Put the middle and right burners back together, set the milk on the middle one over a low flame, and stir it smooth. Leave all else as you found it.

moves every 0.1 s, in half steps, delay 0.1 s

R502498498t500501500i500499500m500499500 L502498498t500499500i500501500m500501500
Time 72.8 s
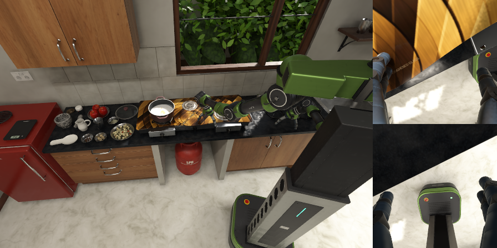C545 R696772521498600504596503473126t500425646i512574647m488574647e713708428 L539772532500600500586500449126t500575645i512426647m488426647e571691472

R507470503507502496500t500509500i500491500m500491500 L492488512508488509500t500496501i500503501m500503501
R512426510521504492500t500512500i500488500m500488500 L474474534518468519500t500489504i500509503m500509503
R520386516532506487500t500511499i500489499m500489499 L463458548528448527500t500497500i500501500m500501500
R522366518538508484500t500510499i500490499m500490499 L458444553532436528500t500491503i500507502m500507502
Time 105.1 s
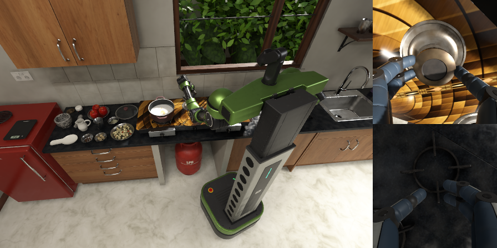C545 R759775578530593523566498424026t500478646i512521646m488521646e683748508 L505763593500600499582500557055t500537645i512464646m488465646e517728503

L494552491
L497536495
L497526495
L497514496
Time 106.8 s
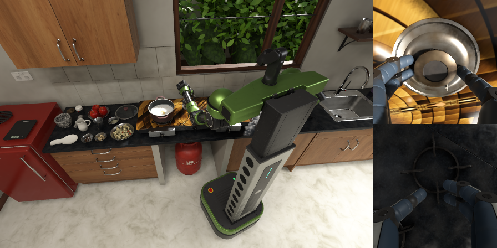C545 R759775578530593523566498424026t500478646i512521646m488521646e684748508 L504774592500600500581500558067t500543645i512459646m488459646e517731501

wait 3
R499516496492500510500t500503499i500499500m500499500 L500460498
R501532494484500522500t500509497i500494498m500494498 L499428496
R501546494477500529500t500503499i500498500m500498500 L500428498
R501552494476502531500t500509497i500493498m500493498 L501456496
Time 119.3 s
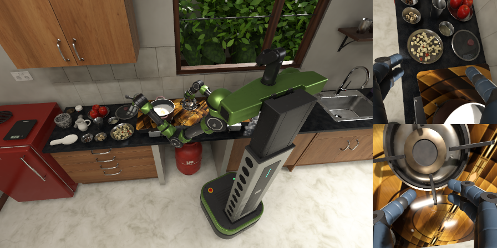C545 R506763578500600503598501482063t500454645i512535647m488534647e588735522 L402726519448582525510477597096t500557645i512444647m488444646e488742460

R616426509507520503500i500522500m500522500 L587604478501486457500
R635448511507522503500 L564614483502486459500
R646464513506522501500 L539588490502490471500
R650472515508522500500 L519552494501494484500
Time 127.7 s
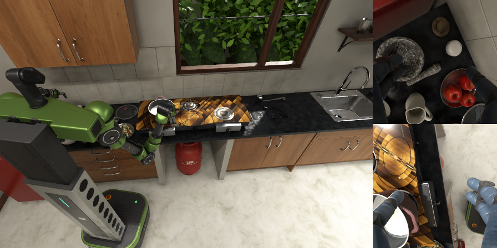C545 R476730496523595523500524403096t500443645i512556647m488556647e428754437 L232746570486592537552475582096t500557645i512444647m488444646e265749474

B501538488
B501535489
B500531490
B500527491
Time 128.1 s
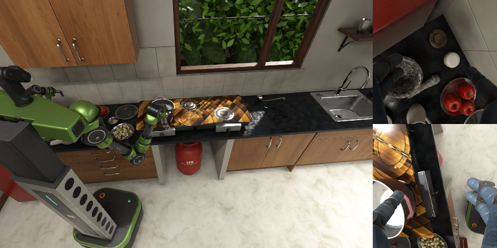C545 R463730494524595522496524403096t500443645i512556647m488556647e412754437 L222746577488592537555475580096t500557645i512444647m488444646e251749480

B500523492
B500519494
B500515495
B500511496
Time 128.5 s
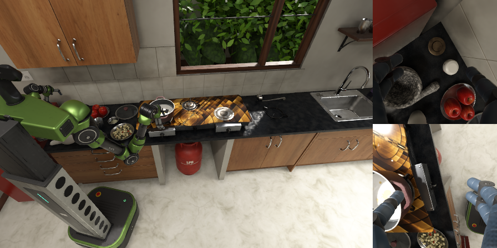C545 R454730493524595521493524403096t500443645i512556647m488556647e401754437 L215746582489592537557475579096t500557645i512444647m488444646e241749484

B500507498
hold
hold
hold
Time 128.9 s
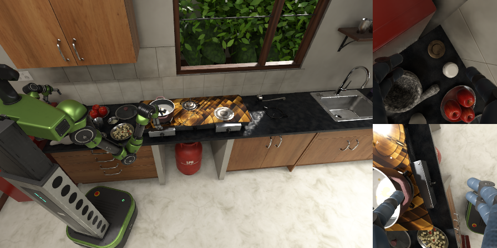C545 R452730493524595521493524403096t500443645i512556647m488556647e400754437 L214746583489592537557475578096t500557645i512444647m488444646e240749485

L503532524
L504568552
L504598573500502500500
L507610576
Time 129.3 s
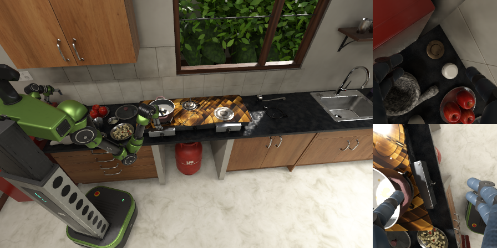C545 R453730492524595521493524403096t500443645i512556647m488556647e400754437 L214750586489592537557475578096t500557645i512444647m488444646e240749485

L506618560
L504618540502502502500
L502588520
hold
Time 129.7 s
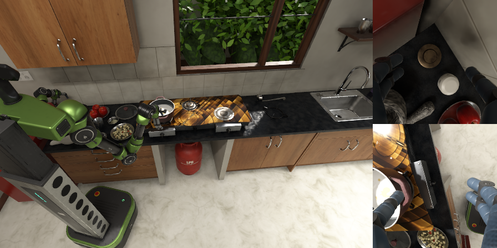C545 R453730493524595521493524403096t500443645i512556647m488556647e400754437 L215769597489592537558475578096t500557645i512444647m488444646e242748487

L500518502
hold
hold
hold
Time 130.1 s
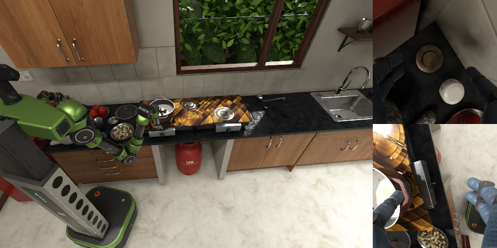C545 R453730493524595521493524403096t500443645i512556647m488556647e400754437 L215775599489592538558475577096t500557645i512444647m488444646e242749486

hold
hold
L498498498
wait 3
L501520506485500497500t500499500i500501500m500501500
L501542514470498492500
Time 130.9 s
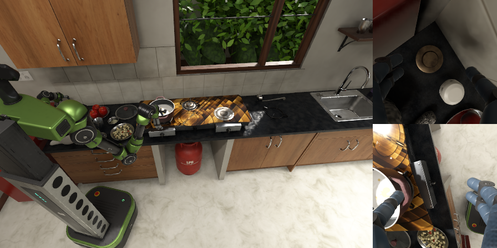C545 R453730493524595521493524403096t500443645i512556647m488556647e400754437 L215775599489592538558475577096t500557645i512444647m488444646e242749486

L502560520459498490500
L502566520455498489500
L504566518457500488500
L505562515459500490500
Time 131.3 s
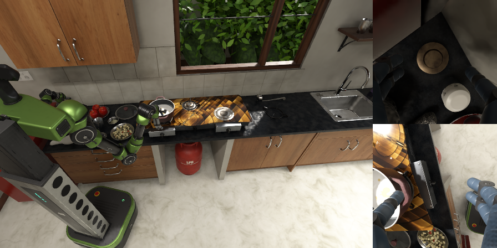C545 R453730493524595521493524403096t500443645i512556647m488556647e400754437 L215784601493598520557487581095t500556645i512445647m488444646e239742495

L504556509470500492500
L503552505479500496500
L500548500
L500544498
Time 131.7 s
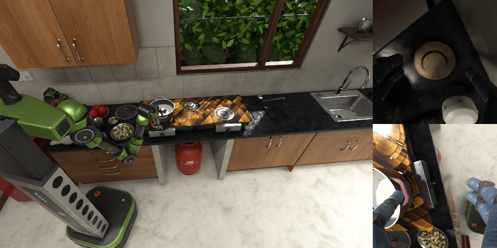C545 R453730493524595521493524403096t500443645i512556647m488556647e400754437 L216794603499600501556500583095t500556645i512445647m488445646e236731507

L500530498
hold
L502504498
Lt500495500i500504500m500505500
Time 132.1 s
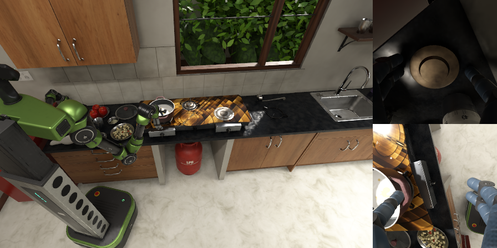C545 R453730493524595521493524403096t500443645i512556647m488556647e400754437 L216799603499600499557502582094t500556645i512445647m488445646e236728509

Lt500487500i500512500m500512500
Lt500487500i500512500m500513500
Lt500486500i500512500m500513500
Lt500497500i500501500m500501500
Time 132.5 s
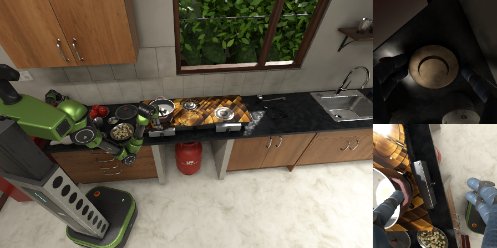C545 R453730493524595521493524403096t500443645i512556647m488556647e400754437 L216799604499600499557501582076t500547645i512454646m488454646e236729509

Lt500488500i500508500m500508500
Lt500477497i500517498m500517498
Lt500469494i500523497m500523497
hold
Lt500469493i500524496m500525496
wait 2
R468494515513482504500 L499460494
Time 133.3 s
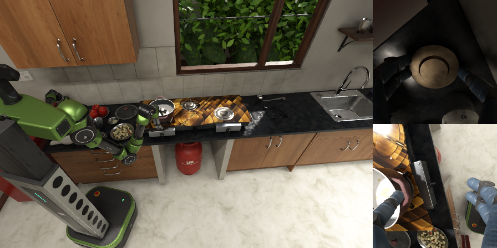C545 R453730493524595521493524403096t500443645i512556647m488556647e400754437 L216799604499600499557501582068t500543644i512458646m488458646e236728509

R435490533526462507500 L500414490
R411486546536448509500 L505376485499500496500
R402484550543442510500 L517366472498502492500
R400484551545440511500 L547378462498504482500
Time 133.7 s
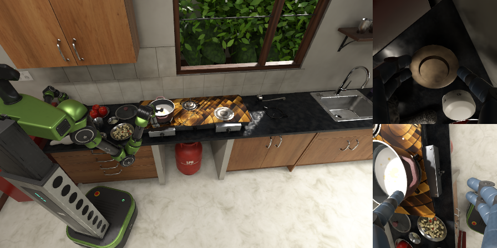C545 R443729499516591537511536407096t500443645i512556647m488556647e397756435 L216787602500600499557501582068t500542644i512458646m488458646e236731507

R400486553545440511500 L577396456500506469500
R401486555543440512500 L602412451498510460500
R401486557543440512500 L616422450498512451500
R399486557543440512500 L626432448498514449500
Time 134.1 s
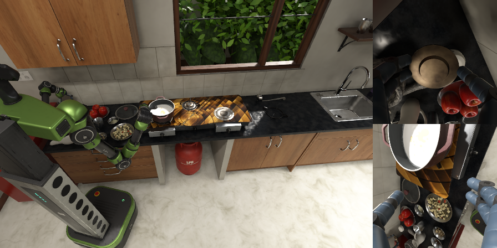C545 R426726508495580560536557426096t500443645i512556647m488556647e391758431 L229771596515599499559492580068t500542644i512458646m488458646e238735503

R399486557544438514500 L632440445496514448500
R401486557546438513500 L636446444494516448500
R401486557546440513500 L638450446492518449500
R401486557543440512500 L638450446492518449500
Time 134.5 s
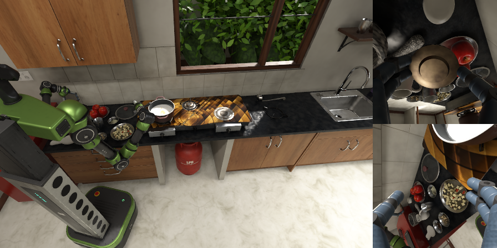C545 R407724519464561571553576462096t500443645i512556647m488556647e387759431 L253760587544589494561475575068t500542644i512458646m488458646e242741498

R402486559543440512500 L638452446492518451500
R402486559543440512500 L638452446490518451500
R402486561543440512500 L638452446488518451500
R402486561543440512500 L640452445486518450500
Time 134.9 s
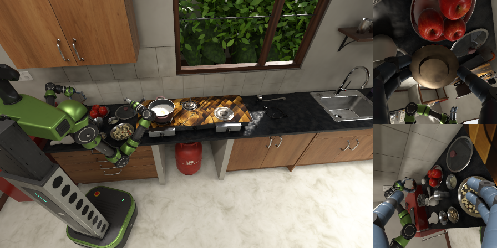C545 R390721529437541566554584499096t500443645i512556647m488556647e387758436 L275753578565574485560462571068t500542644i512458646m488458646e248745494

R406486558541444510500 L640452445484520450500
R431488541530460508500 L638454448482520453500
L636454448480518453500
R485496505 L638454446478518453500
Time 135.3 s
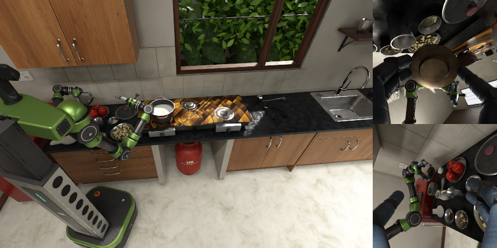C545 R378719536420527554547584527096t500443645i512556647m488556647e388755445 L298745570580553472556453569068t500542644i512458646m488458646e254748491

R496498499502496502500 L638454444476518454500
L638454446474516454500
L638456448474516454500
L638456448472514455500
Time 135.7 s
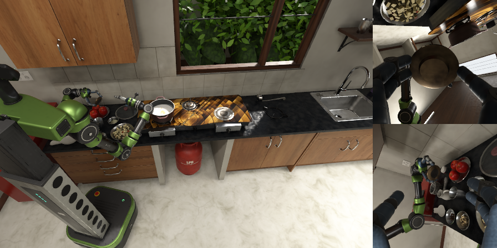C545 R377719536419526553546584529096t500443645i512556647m488556647e388755445 L318738563586531460551450570068t500542644i512458646m488458646e260749489

L638456448470514455500
L638458446470514455500
L638458446469514455500
L638458446469512455500
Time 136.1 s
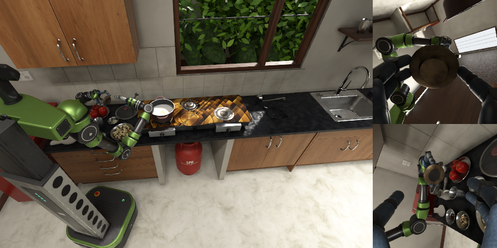C545 R377719536419526553546584529096t500443645i512556647m488556647e388755445 L341731555586502450544449574068t500542644i512458646m488457646e268751486

L631458449469510459500
L594470461478506470500
L553482477
hold
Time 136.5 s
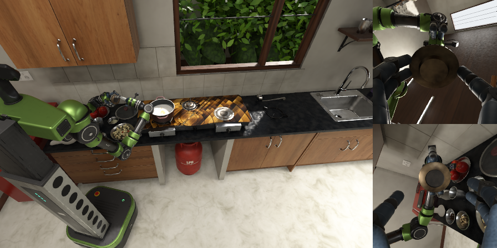C545 R378719536419526553546584529096t500443645i512556647m488556647e388755445 L361724547581476446538452579068t500542644i512458646m488457646e277751483

hold
hold
hold
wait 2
R496498499
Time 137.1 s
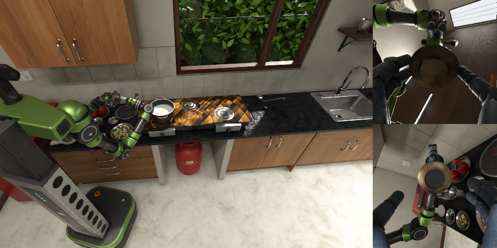C545 R377719536419526553546584529096t500443645i512556647m488556647e388755445 L362724547581474447537452579068t500542644i512458646m488457646e277751482

hold
hold
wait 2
R483504507
R467508519
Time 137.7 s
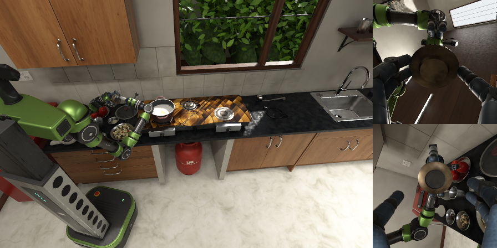C545 R377719536419526553546584529096t500443645i512556647m488556647e387755446 L361724547581475447537452579068t500542644i512458646m488457646e277751482

R453512528
R447514531
R447514531
R451514528
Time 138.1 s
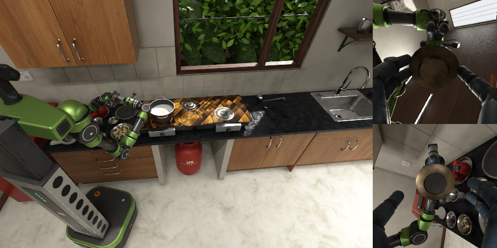C545 R370721541419526553546584529096t500443645i512556647m488556647e385755447 L361724547581475447537452579068t500542644i512458646m488457646e277751482

R464510522
hold
hold
Rt500505500i500496500m500496500
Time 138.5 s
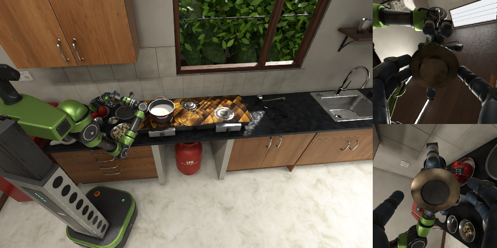C545 R365723544419526553546584529096t500443645i512556647m488556647e383755447 L361724547581474447537452579068t500542644i512458646m488457646e277751482

Rt500513500i500489500m500488500
Rt500513500i500489500
Rt500513500i500488500m500488500
Rt500505500i500488500m500489500
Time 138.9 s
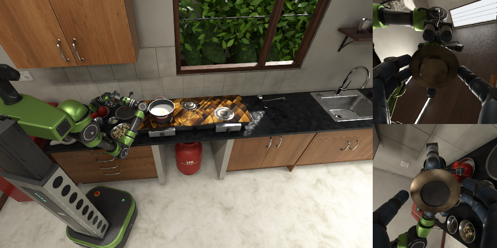C545 R365723544419526553546584529075t500454645i512547647m488546647e383755447 L361724547581475447537452579068t500542644i512457646m488457646e277751482

Ri500499500m500499500
Rt500514498i500493499m500492499
Rt500526495i500485498m500484498
Rt500530493i500479497m500478497
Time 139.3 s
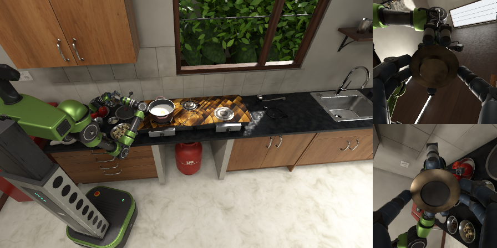C545 R365723544419526553546584529069t500457645i512544647m488543647e383755447 L361724547581475447537452579068t500542644i512457646m488458646e277751482

Ri500478497
Rt500530493i500475496m500475496
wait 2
Lt500485498i500513499m500513499
Lt500501500i500501500m500500501
Lt500501500i500499500m500499500
Lt500502500i500498500m500498500
Lt500503500i500497500m500497500
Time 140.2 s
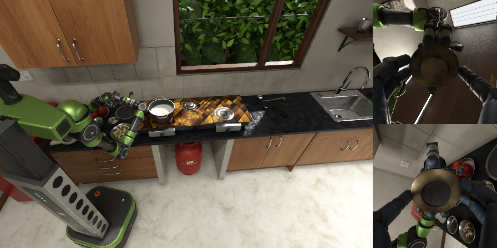C545 R365723544419526553546584529068t500459644i512544647m488543647e383755447 L361724547581474447537452579073t500545644i512455646m488455647e277751482

Lt500508500i500493500m500492500
Lt500508501i500492500m500493500
Lt500505501i500496500m500496500
hold
hold
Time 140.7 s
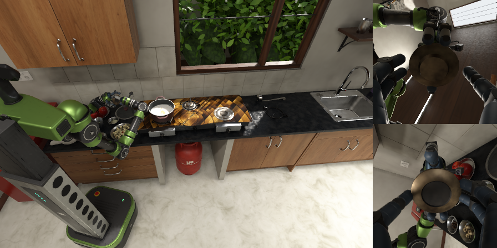C545 R365723544419526553546584529068t500459644i512544647m488543647e383755447 L361724547581474447537452579087t500553645i512448647m488449647e277751482

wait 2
R510494490 L480506510
R521490482500500498500 L460512522
R528490476497502496500 L443516530502500502500
R527496474493504493500 L431516530505498505500t500504500i500496500m500496500
R519506472483510487500 L416518521515494515500t500506500i500494500m500493500
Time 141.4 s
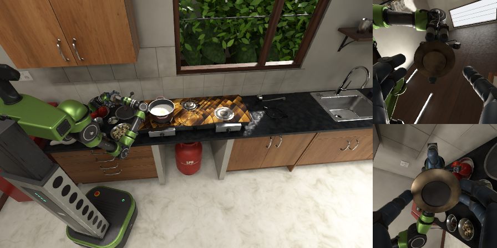C545 R367722543420526553547584529068t500459644i512544647m488543647e384755447 L357726550581475447537452579087t500553645i512448647m488449647e276751484

R510520469471516479500 L400518510528490527500t500506500
R501532467459522469500 L384520501538486537500
R495542466452526465500 L372520493546482546500
R493548465447530462500 L367522488547480550500i500499500
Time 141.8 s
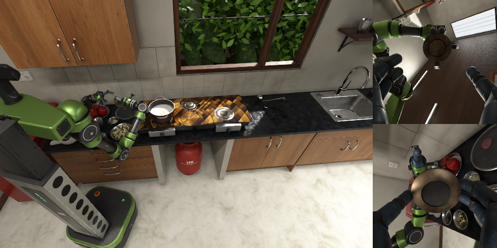C545 R370725538427541554556581514068t500459644i512544647m488543647e384757443 L342729553585491449540447575099t500559646i512443647m488442647e269752483

R491550467445530460500 L365524487547478552500
R491550467445532458500 L365524487546476554500
R491550467445532458500 L362524485546476554500
R492550469445532460500 L362524485544474554500
